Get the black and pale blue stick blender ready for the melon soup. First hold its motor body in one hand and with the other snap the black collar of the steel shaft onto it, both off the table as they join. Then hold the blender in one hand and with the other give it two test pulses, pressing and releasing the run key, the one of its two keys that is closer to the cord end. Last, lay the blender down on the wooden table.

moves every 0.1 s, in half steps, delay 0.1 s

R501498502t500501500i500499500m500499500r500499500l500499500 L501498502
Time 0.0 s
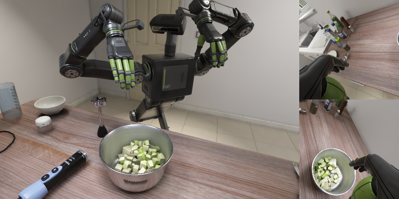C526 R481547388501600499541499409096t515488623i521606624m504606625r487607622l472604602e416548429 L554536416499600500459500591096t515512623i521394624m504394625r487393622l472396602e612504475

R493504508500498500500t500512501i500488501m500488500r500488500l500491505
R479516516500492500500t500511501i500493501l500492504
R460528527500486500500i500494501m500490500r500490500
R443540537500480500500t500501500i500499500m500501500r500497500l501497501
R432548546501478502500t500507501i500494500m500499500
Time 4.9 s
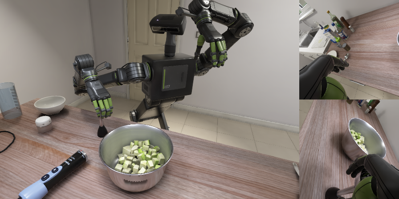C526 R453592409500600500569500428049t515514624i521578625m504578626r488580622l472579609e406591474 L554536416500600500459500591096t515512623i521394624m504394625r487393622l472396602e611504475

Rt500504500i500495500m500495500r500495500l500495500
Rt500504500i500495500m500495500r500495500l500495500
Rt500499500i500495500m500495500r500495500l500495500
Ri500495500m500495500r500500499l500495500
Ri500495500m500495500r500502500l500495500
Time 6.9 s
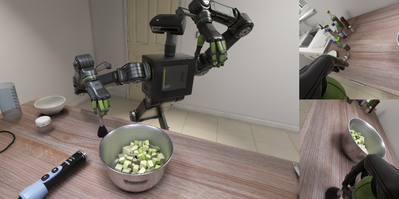C526 R453592409500600500569500428000t516538620i520547622m504556623r488570621l472554609e406591474 L554536416500600500459500591096t515512623i521394624m504394625r487393622l472396602e611504475

Rt501511497i500488496m501492498r500497500
Rt501514496m501490498r500497500
Rt502517495i501486494r500497500
Rm500492498r500497500
Rt502517494i500486493l502499500
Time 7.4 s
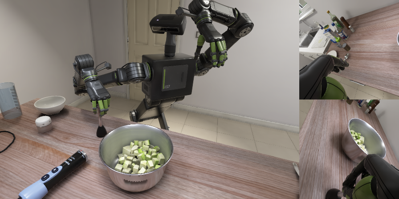C526 R453592409500600500570500428000t516537621i520546624m505551624r487566621l472552608e406591474 L554536416500600500459500591096t515512623i521394624m504394625r487393622l472396602e611504475

hold
Ri498486493r500497499l502498500
hold
hold
Ri498484492m500496498r501499500l504497499
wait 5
Rt502516494i497484491
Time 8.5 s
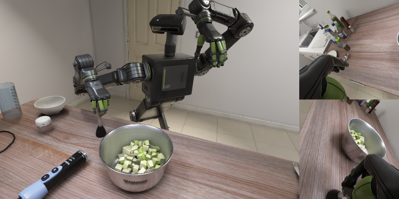C526 R453592409500600500570500428000t515535622i521543623m504549624r488564620l472550608e406591474 L554536416500600500459500591096t515512623i521394624m504394625r487393622l472396602e611504475

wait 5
Rt503517495i497484491l505499500
hold
hold
hold
R503480501 L508506493500502500500t500489501i500511501m500512500r500512500l500509504
R506460499 L513512486500504500500
R525448500 L519518477500508500500t500493501i500506500m500510500r500510500
R548450500500498500500i497483490m500498499l504498499 L523522471500510500500t500498500i500501500m500500499l500502501
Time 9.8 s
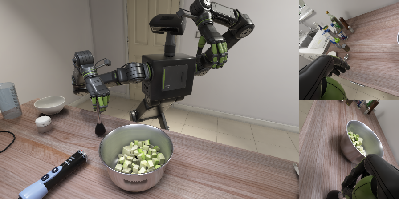C526 R454585409500600500569500428000t516535622i521543623m504549623r488563620l472550609e405587469 L556539413500600500462500593082t515502624i521405625m504405625r488405622l472404606e614506474

R574464501500496500500t503522492i497481489m500497499e496466440 L525528467500510500500t500493501i500504501m500502500
R593480502500494500500t503526489i497479487m501496498r500499500 L524528466500510500500t500497500i500503500m500501500
R600490503500494500500t504529487i497477485m501495497r500498500 L526528465500510500500t500493501i500504501m500504501
R599492504500494500500 L527528466500510500500t500502499i500498499m500501500
R599492501500494500500m500497499r500498500l505498499 L525528467500510500500i500499500l501502501
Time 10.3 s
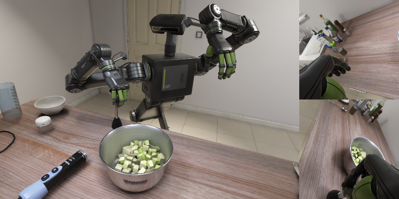C526 R477580409500600500573500431000t515536621i520543623m505547622r488563620l472550608e405576452 L562546404500600500471500596074t515496625i521408626m504408626r488406622l472405607e619513470

R599494496500494500500t506526489r500498500 L523526468498510501500
R599496492499494498500i497476484 L525528467498510501500
R600498489499496498500r500498500 L525528467500510500500l500499500
R597500484499496498500r500498500l504499499 L525528467500512500500
R597502479499494498500i497476484m500498499r500497500e557448419 L523526468500512500500
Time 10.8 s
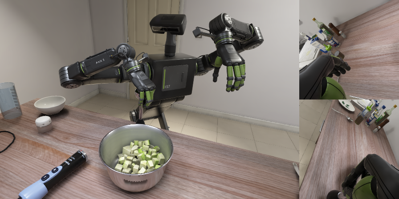C526 R504580407500600500576501435000t515536621i520543623m505547623r488562621l473550608e415560428 L568554395500600500481500598078t515500624i521407626m504407625r488406622l472405607e624520466

R595504476499494498500 L524526470500510500500
R593506473497496499500r500497499 L524526470498510501500
R591508469497496499500i497475483r500497499l503500499 L523526471498510501500
R590508467499496498500t507527488 L522524474499510498500
R590510467500496500500m500499500r500498500 L518518478499508498500
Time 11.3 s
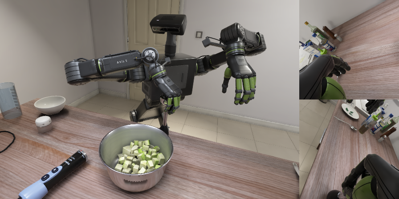C526 R529582399500600501579500439000t515536621i520543623m505547623r488560620l473550607e434550409 L574561386500600500491500600078t515500624i521407626m504407625r488406622l472405607e627527463

R585512468498494501500l503501500 L513512486
R568520475497496499500t507530487m500495499l502501500 L506506494498502501500
R546528483m500495499e538502478 L503500501
R521530493t508530487r501497499e517504490
R506524499
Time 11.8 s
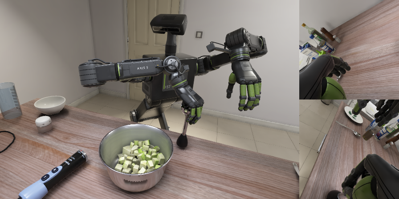C526 R545589393500600500581501441000t514536622i520543623m505547624r487561621l473552607e448548400 L576563384500600500493500600078t515500624i521407626m504407625r488406622l472405607e628528463

R499518503l501500500
R498510501r500498500
R500508500
R501510502
hold
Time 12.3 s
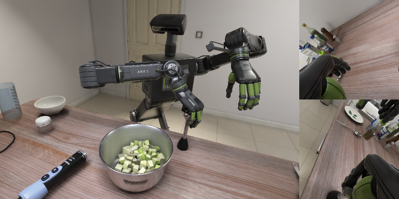C526 R545592393501600499581499441000t515536622i520543623m505546624r487561621l473552607e448550400 L576563384500600499493500600078t515500624i521407626m504407625r488406622l472405607e628528463

R498510501t509530487m500497499r501497499l501499500
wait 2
Rl502499500
hold
Rr500498500
L500496504
hold
Rr500497499
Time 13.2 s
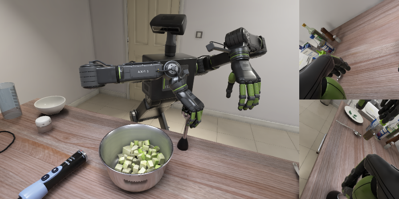C526 R545592393500600499581499441000t515536622i520543623m505546624r488560620l472551608e448550400 L575563384500600500493500600078t515500624i521407626m504407625r488406622l472405607e628528463

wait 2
R494510501t505516495i498487493m500498500r500499500l501499500
R492508502t501500500i500499500m500500501r500501500l501500500
R491506500t500498500i500502501m500502500r500503500l500502500
R491504500t499497500i500503501m500504500r500505500l501503500
R492502502t499491501i501514501m500518502r500507500l500510501
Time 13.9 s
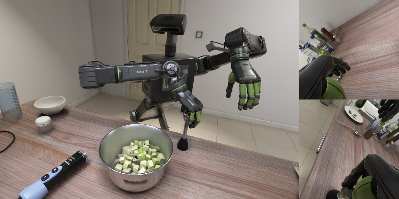C526 R543592392500600500581499441000t515532623i521545624m505549624r487563621l472553608e447550400 L576563384500600500493500600078t515500624i521407626m504407625r488406622l472405607e628528463

Rt499477501i501534499m500529501r500522501l502528500
R497500502t500461500i499547499m500540499r500533500l504537500
Rt501458497i499533501r501536499l502537496
Rt500479499i499519501m500517499r500517499l501518496
Rt500498500r501500500l499504499
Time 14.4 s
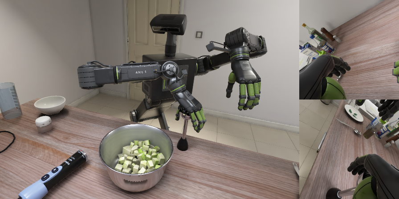C526 R543592392500600500581500441090t515486622i521591625m504592625r488603621l474596606e446550401 L576563384500600500493500600078t515500624i521407626m504407625r488406622l472405607e628528463

Ri500502500r500491501
Rt500505502
Rl499500500
hold
hold
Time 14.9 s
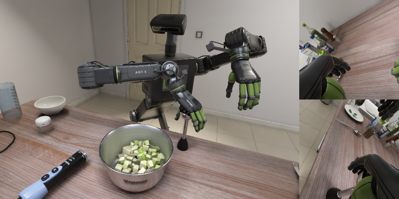C526 R542592392500600500581500441085t515494625i521593626m504593625r488594622l472595607e446550401 L575563384500600500493500600078t515500624i521407626m504407625r488406622l472405607e628528463

R501496502
R501494502
hold
R502492503500498500500
R502490503
R501490502
